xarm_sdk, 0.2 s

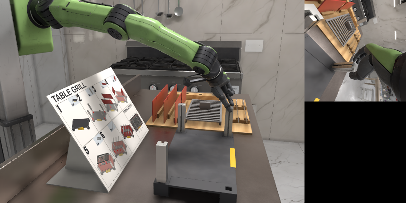R 284 -801 1017, 17 -48 -86, 94 34 0, 40, tips 15 19 124, 23 74 125, 6 74 125, -10 40 66. Base. Camera -603 -1090 1318, 78 55 -30, 57 -82 -2
arm.set_servo_cartesian([283.7, -801.1, 1016.5, -179.7, 30.8, 110.1])
arm.set_gripper_position(354)
arm.move_thumb(15.4, 19.0, 123.9)
arm.move_index(23.4, 74.0, 125.2)
arm.move_middle(6.0, 74.1, 125.4)
arm.move_ring(-10.4, 40.0, 66.2)
base.move(0.0, 0.0, 0.0)

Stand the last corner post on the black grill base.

arm.set_servo_cartesian([283.3, -799.8, 1038.0, -179.7, 30.8, 110.0])
arm.move_thumb(15.4, 19.0, 123.8)
arm.move_middle(6.0, 74.0, 125.4)
arm.move_ring(-10.4, 40.0, 65.5)
